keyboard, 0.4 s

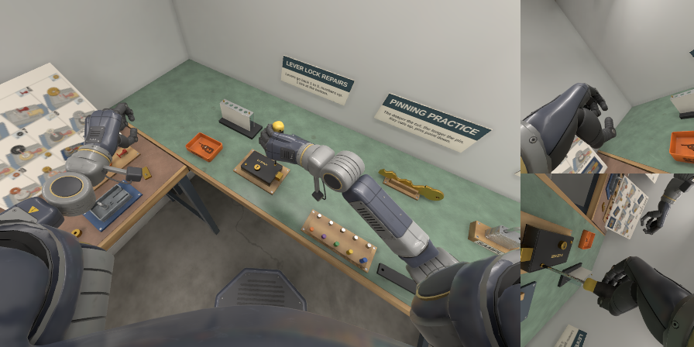R 49 450 404, -5 38 92, -100 3 -7, 25, tips 14 25 124, 21 64 125, 5 66 125, -12 64 121, -28 62 110. L -338 386 396, 1 64 77, 0 77 -64, 6, tips 18 -32 107, 18 -62 108, 7 -43 74, -10 -40 66, -21 -39 60. Base. Head 3 58. Camera 636, 0 85 53, 100 0 0

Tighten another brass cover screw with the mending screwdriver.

R> q2 x15
